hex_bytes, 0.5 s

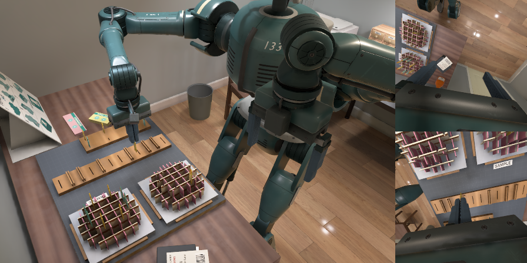R -188 624 721, 0 100 1, -83 1 -56, 2. L 145 389 404, 0 100 0, 69 0 -73, 110. Base. Camera 771, 0 64 77, 100 0 0

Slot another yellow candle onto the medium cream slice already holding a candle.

DAD71D753800800800FFF800800800800800800000800800800
